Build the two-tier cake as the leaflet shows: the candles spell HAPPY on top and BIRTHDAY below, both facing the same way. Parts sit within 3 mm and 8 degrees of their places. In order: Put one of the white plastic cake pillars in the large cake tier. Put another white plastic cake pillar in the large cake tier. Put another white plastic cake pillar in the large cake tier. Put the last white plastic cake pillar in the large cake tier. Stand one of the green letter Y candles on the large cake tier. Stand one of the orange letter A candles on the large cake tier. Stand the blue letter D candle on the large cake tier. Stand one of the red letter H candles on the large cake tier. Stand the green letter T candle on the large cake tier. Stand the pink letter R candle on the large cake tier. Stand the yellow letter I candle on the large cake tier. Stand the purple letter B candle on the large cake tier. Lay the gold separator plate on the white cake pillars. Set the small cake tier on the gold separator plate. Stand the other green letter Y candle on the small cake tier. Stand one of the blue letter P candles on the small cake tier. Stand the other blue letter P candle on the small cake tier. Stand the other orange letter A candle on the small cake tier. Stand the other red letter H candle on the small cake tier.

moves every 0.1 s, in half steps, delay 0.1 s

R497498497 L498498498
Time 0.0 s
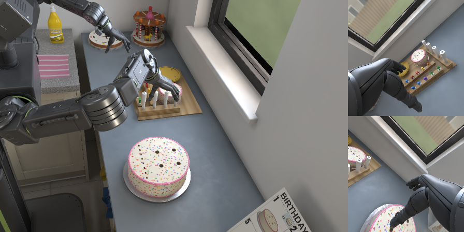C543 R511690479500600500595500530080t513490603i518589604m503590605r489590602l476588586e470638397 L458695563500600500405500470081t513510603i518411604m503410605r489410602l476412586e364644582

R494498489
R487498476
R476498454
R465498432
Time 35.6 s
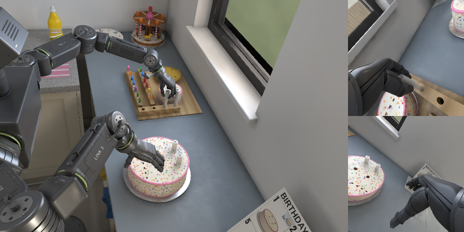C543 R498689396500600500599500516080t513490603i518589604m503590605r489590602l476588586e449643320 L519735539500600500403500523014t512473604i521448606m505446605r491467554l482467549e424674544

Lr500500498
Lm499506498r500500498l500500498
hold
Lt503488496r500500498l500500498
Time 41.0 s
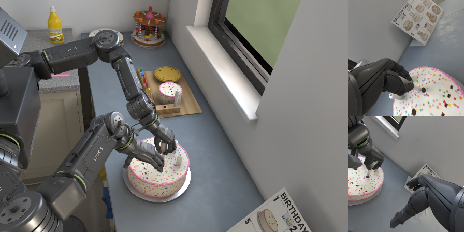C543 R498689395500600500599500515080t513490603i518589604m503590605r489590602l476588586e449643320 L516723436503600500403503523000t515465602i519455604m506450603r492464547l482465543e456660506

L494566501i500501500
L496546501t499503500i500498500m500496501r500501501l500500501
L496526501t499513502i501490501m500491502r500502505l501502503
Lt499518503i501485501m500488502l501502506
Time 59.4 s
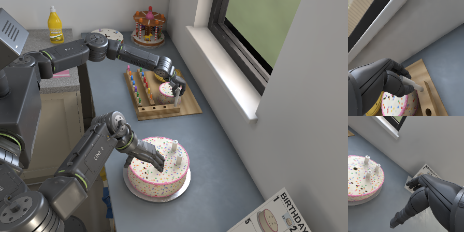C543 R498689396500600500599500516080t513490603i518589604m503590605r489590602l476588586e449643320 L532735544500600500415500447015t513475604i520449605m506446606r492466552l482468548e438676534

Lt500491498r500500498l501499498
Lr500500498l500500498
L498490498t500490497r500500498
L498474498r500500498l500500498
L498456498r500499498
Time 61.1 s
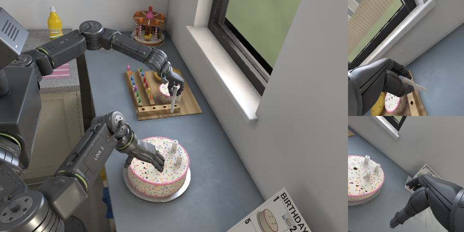C543 R498689395500600500599500516080t513490603i518589604m503590605r489590602l476588586e449643320 L524710508500600501407501462014t512474605i520450605m505447605r491464547l482465543e435663535

L467482364500520500500e530478469
L467482364498518500500e532464460
L467482366498518500500e535450452
L467480368498518500500e535448445
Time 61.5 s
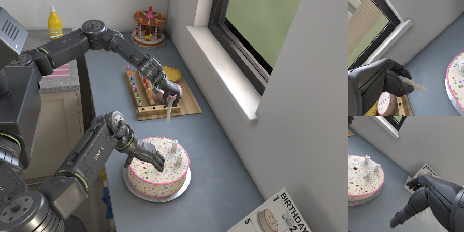C543 R498689395500600500599500516080t513490603i518589604m503590605r489590602l476588586e449643320 L519707486500600501404501472014t512474605i520450605m505447605r491464547l482465543e440658530

L467480368500518500500e536450439
L468486370500518500500e535450433
L469494376500518500500e536460431
L474510397500514500500e532478442
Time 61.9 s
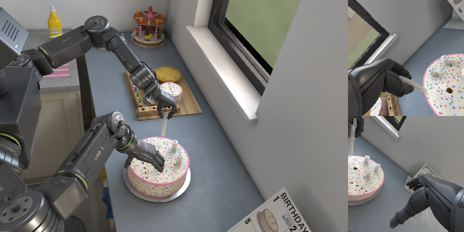C543 R498689395500600500599500516080t513490603i518589604m503590605r489590602l476588586e449643320 L514705464501600501402501482014t512474605i520450605m505447605r491464547l482465543e446649519

L481530432498510500500e526502462
L488536466
L493528487
L495516497
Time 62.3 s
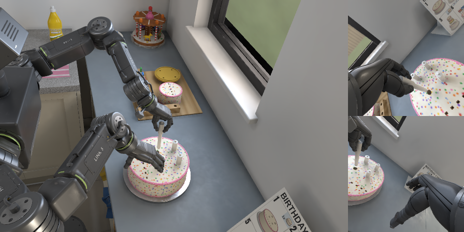C543 R498689395500600500599500516080t513490603i518589604m503590605r489590602l476588586e449643320 L512709453500600500401501488014t512474605i520450605m505447605r491464547l482465543e449650514

L496506501
hold
hold
hold
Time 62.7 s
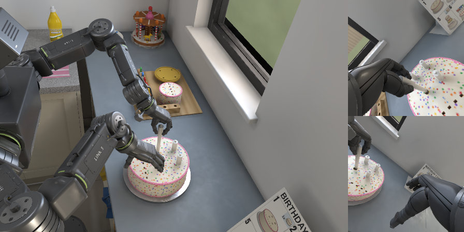C543 R498689395500600500599500516080t513490603i518589604m503590605r489590602l476588586e449643320 L512710453500600500401500488014t512474605i520450605m505447605r491464547l482465543e449650514

hold
hold
hold
L498498502
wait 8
L494502499504500499500
L491506498508500500500
L491512498
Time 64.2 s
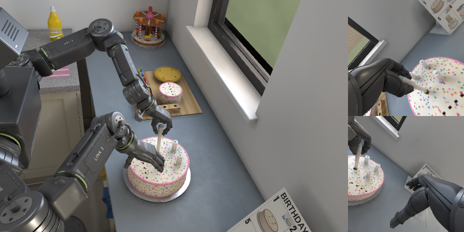C543 R498689395500600500599500516080t513490603i518589604m503590605r489590602l476588586e449643320 L511711453501600502401501488014t512474605i520450605m505447605r491464547l482465543e450650514

L493516497
L496520499502500500500
L498520500
hold
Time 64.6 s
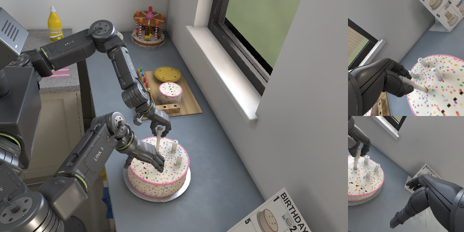C543 R498689395500600500599500516080t513490603i518589604m503590605r489590602l476588586e449643320 L511714453500600504401501488014t512474605i520450605m505447605r491464547l482465543e451651513

hold
hold
L496500501
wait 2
L498516500
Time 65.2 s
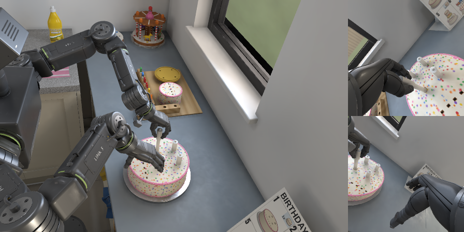C543 R498689395500600500599500516080t513490603i518589604m503590605r489590602l476588586e449643320 L511715453500600504401501488014t512474605i520450605m505447605r491464547l482465543e451652513

L498536500
L498562502e513530493
L498578502e515538493
L498580502500502500500e514538491
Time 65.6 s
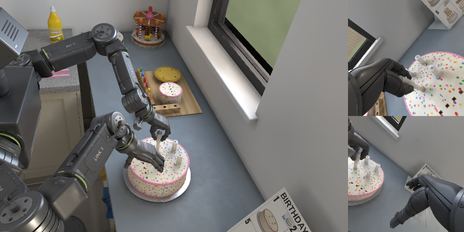C543 R498689395500600500599500516080t513490603i518589604m503590605r489590602l476588586e449643320 L511721453500600504401501488014t512474605i520450605m505447605r491464547l482465543e452656512

L496572501e513540493
L496550501
L496530501t500491497i499503499m500506497
Lt500497499i500501500m500502499
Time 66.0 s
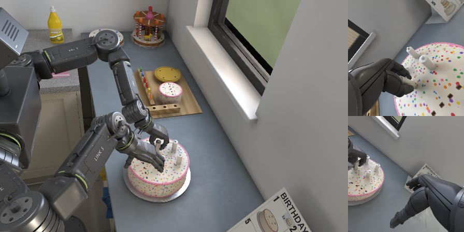C543 R498689395500600500599500516080t513490603i518589604m503590605r489590602l476588586e449643320 L511733453500600504401501489014t512474605i520450605m505447605r491464547l482465543e454661511

Lt500501500i500499500m500499500
Lt500501500i500499500m500499500
Lt500502500i500498500m500498500
Lt500502500i500497500m500498500
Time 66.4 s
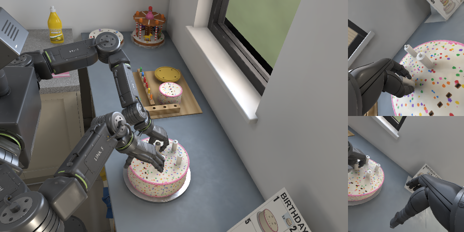C543 R498689395500600500599500516080t513490603i518589604m503590605r489590602l476588586e449643320 L511734453500600504401501489017t512477605i520448605m505445605r491464547l482465543e454662511

Lt500505500i500493500m500494500r500501501l500500501
Lt500506500i500491500m500494500l501502502
Lr500502505l500501504
Lr500501504l500501503
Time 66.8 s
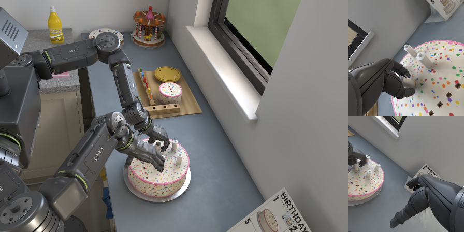C543 R498689395500600500599500516080t513490603i518589604m503590605r489590602l476588586e449643320 L511734453500600504401501489030t512482605i520440605m505439605r492465549l482467545e454662511

hold
Lr500499503l500500503
hold
Lr500500503
Ll501500501
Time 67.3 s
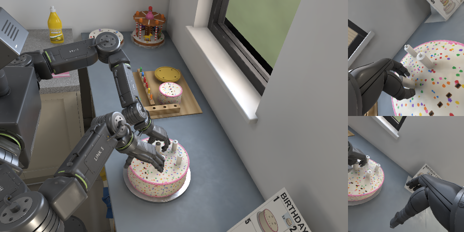C543 R498689395500600500599500516080t513490603i518589604m503590605r489590602l476588586e449643320 L511734453500600504401501489032t512483605i520439605m505438605r492465554l481467549e454662511

Ll501500501
Lr500501501
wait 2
R500506490 L498486500
R501514475 L498472500
R504528452 L498452500
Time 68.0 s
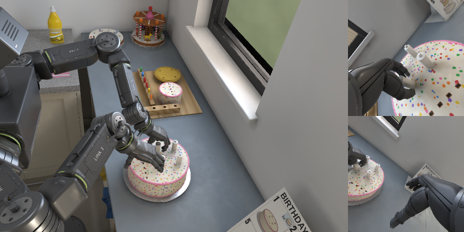C543 R498690394500600500599500516080t513490603i518589604m503590605r489590602l476588586e448644318 L511733453500600504401501489032t512483605i520439605m505438605r492467555l482467550e454661511

R508540433 L498440500
R509548420 L496442501
R509550420 L496452501
R508540433 L496470501
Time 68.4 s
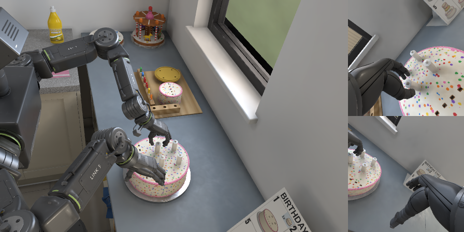C543 R500696384500600500599500516080t513490603i518589604m503590605r489590602l476588586e442653310 L511724453500600504401501489032t512483605i520439605m505438605r492467555l482467550e452657513

R506530452
R502516473
hold
R498502498
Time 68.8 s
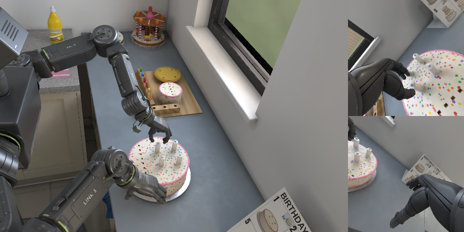C543 R501701376500600500599500516080t513490603i518589604m503590605r489590602l476588586e438658307 L511721452500600504401501489032t512483605i520439605m505438605r492467555l482467550e452656513

hold
hold
hold
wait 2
R497498505
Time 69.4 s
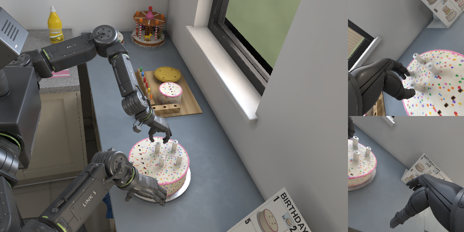C543 R501701375500600500599500516080t513490603i518589604m503590605r489590602l476588586e438658306 L511721452500600504401501489032t512483605i520439605m505438605r492467555l482467550e452656513

hold
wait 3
Lt500501500i499498501m500501500
Lt500506501i498491502m499508495
Lt500516501i496482501m499518483
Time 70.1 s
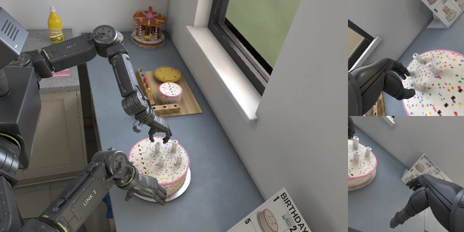C543 R501701376500600500599500516080t513490603i518589604m503590605r489590602l476588586e438658307 L511721452500600504401501489033t512483605i520437606m505439605r492467555l482467550e452656513

Lt500523499i494477498m500523467
Lt501522498i495481497m501517463
Li496489497m501507475
hold
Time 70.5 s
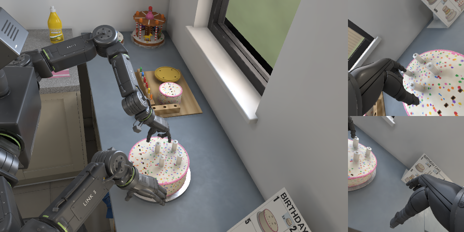C543 R501701376500600500599500516080t513490603i518589604m503590605r489590602l476588586e438658307 L511721452500600504401501489056t512507604i514413605m505463569r492467555l482467550e452656513

Lm500500496
hold
hold
hold
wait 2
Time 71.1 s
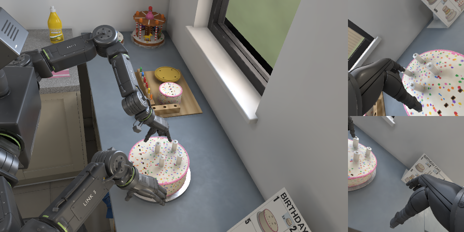C543 R501701376500600500599500516080t513490603i518589604m503590605r489590602l476588586e438658307 L511721452500600504401501489059t513510603i513414605m505463562r492467555l482467550e452656513

L496486511t500490501i500506500e493488506
L493476524500498500500t500485501i500511500e485480516
L484482557498496500500t500485501i500512500
L474498589t500488500i500511500
L468514615498494500500t500487500i500512500
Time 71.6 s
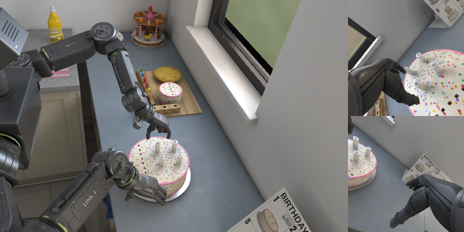C543 R501701376500600500599500516080t513490603i518589604m503590605r489590602l476588586e438658307 L510719458500600504401501488039t513496605i513425605m505463562r492467555l482467550e448654519

L465520630498494500500t500487500i500513500e428514591
L462522635500494500500t500489500i500512500
L462522635500494500500t500491500
L459524634500492500500t500493500i500505500
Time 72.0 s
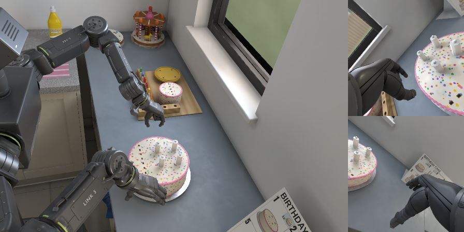C543 R501701376500600500599500516080t513490603i518589604m503590605r489590602l476588586e438658307 L505722479500600503401501485018t513482605i513440605m505463562r492467555l482467550e435657534

L461524633t500497500i500504500e407526571
L462524635500492500500e403526564
L462524635498494500500t500495499i501507499m500500499r500500499e405526553
L462524635498492500500t500498499i500502499m500500501r500499500e404534547
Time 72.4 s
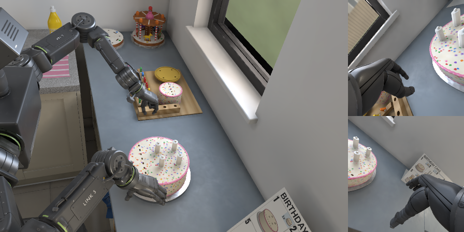C543 R501701376500600500599500516080t513490603i518589604m503590605r489590602l476588586e438658307 L499726501500600502402501481012t513478605i513444605m505463562r492467555l482467550e419661546

L462524635t499500500i499499500m500500501e403540542
L462524635500494500500m500500501r500500501e409542532
L462524635500494500500
L462524635500492500500
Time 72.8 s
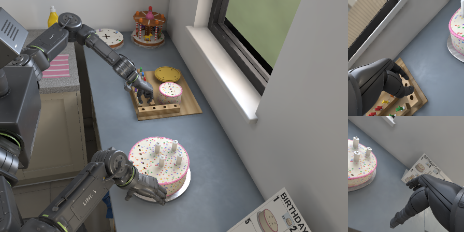C543 R501701376500600500599500516080t513490603i518589604m503590605r489590602l476588586e438658307 L493730523500600501403500477010t513477604i513445605m505463563r492466556l482467550e403668552

L462522635500492500500
L461522631500492500500
L463522625500494500500
L470526599
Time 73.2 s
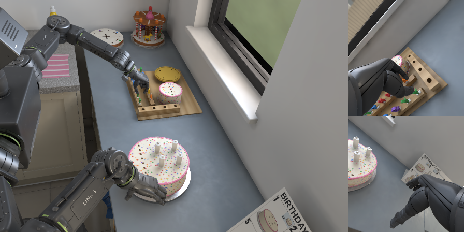C543 R501701376500600500599500516080t513490603i518589604m503590605r489590602l476588586e439658307 L487734545500600500404500473011t512477604i512444605m505463563r492466556l482467550e391673554

L478528570500496500500
L488524539
L494516518
L497508505
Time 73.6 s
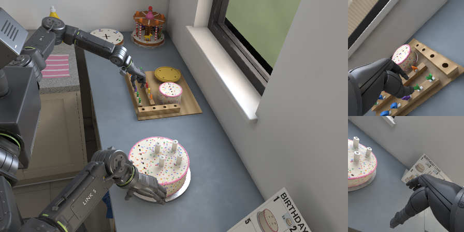C543 R501701376500600500599500516080t513490603i518589604m503590605r489590602l476588586e439658307 L484739557500600500404500472011t512477604i512444605m505463563r492466556l482467550e389674554

hold
hold
hold
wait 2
L499498496
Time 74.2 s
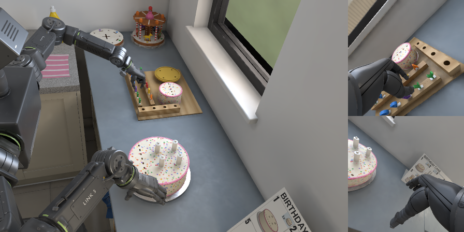C543 R501701376500600500599500516080t513490603i518589604m503590605r489590602l476588586e439658307 L484740557500600500404500471011t512477604i512444605m505463563r492466556l482467550e389674554

hold
L499498496
hold
hold
hold
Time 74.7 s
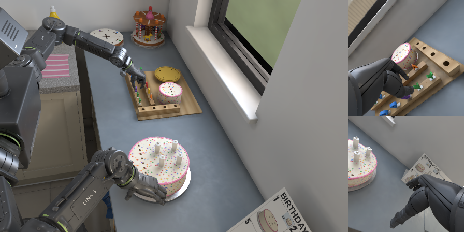C543 R501701376500600500599500516080t513490603i518589604m503590605r489590602l476588586e439658307 L484740557500600500404500471011t512477604i512444605m505463563r492466556l482467550e389674554

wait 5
L497516497t500498500i500502500
L497536497502498500500t501493499i501506499m500500498r500500498l500500499
L497552497t500498500i500502500m500500499r500500499l500501500
L497556497t501495499i501505499m500500498r500500498l500500499
L497544497t499497500i500503500m500500501r500500501l500500501
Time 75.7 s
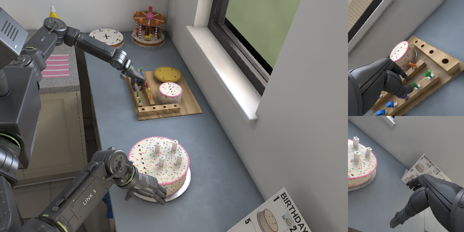C543 R501701376500600500599500516080t513490603i518589604m503590605r489590602l476588586e439658307 L484745556500600501404500471005t513473604i513448605m505463561r492466555l482467549e392675554

L498528498t500497500
Lt499498501i500503501
Lt500497501i500503501
Lt500496500i501504500
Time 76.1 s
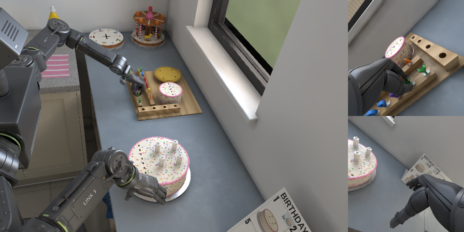C543 R501701376500600500599500516080t513490603i518589604m503590605r489590602l476588586e439658307 L484750556500600501404500471001t512471605i513451606m505463562r492466556l482467550e393675554

Lt500497499i500502499
Lt500495498i501507498m500500499r500500499l500500499
Lt501493497i501508497m500500497r500500497l500500498
hold
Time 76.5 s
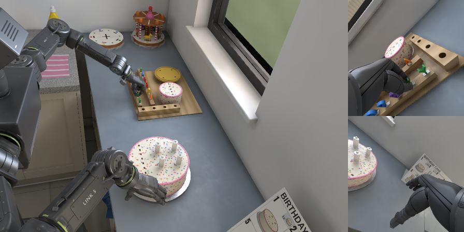C543 R501701376500600500599500516080t513490603i518589604m503590605r489590602l476588586e439658307 L484750556500600501404500471000t512469605i513452606m505463562r492466555l482467550e393675554

Lt501493498m500500497l501500498
Li501506498m500500497r500500498l501500498
Lr500500498
hold
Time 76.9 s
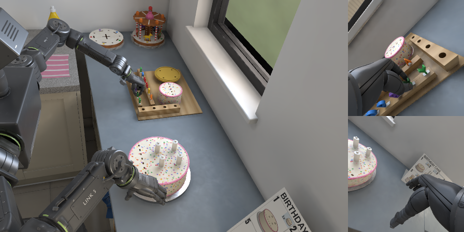C543 R501701376500600500599500516080t513490603i518589604m503590605r489590602l476588586e439658307 L484750556500600501404500471000t512469604i513453605m505463558r492466552l482467547e393675554

Lm500500498r500499498l500499498
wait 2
L498482498
L498462498
L498438498
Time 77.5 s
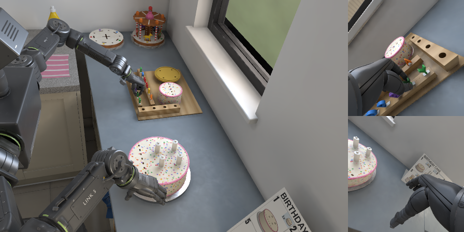C543 R501701376500600500599500516080t513490603i518589604m503590605r489590602l476588586e439658307 L484749556500600501404500471000t512469604i513453606m506463556r492466550l482466545e392675554

L498418498
L498394498
L498376498
L498364498
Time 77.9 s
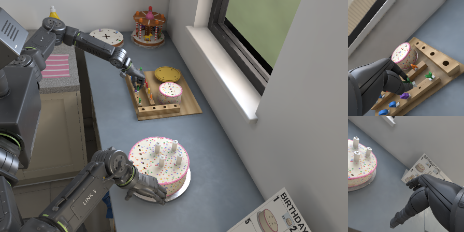C543 R501701376500600500599500516080t513490603i518589604m503590605r489590602l476588586e439658307 L484735556500600501404500470000t512469604i513453606m506463556r492466550l482466545e387674554

L497358497
L498358492
L500362480
L506378452
